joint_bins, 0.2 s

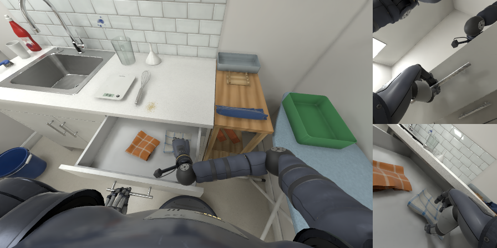R joints 49 11 -107 107 -16 -83 95, 401 100 806, 37 13 -92, 87 31 39, 41, tips 15 8 124, 15 85 125, 6 43 74, -10 41 66, -22 39 60. L joints -29 47 -66 87 -125 -108 142, 177 270 803, 98 -1 -22, -22 1 -98, 0, tips 17 -42 123, 21 -50 124, 7 -46 123, -12 -50 121, -27 -58 109. Torso joints 719. Base. Head 9 54. Camera 123 11 1420, 57 9 -81, 15 -99 0

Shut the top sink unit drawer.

128 128 128 130 128 127 128 110 128 128 128 128 128 128 128 128 128 128 128 128 128 128 128 128 128 128 128 128 128 128 0 128 128 128 128 128 128 128 128 128 128 128 128 128 128 128 128 128 128 128 128 128
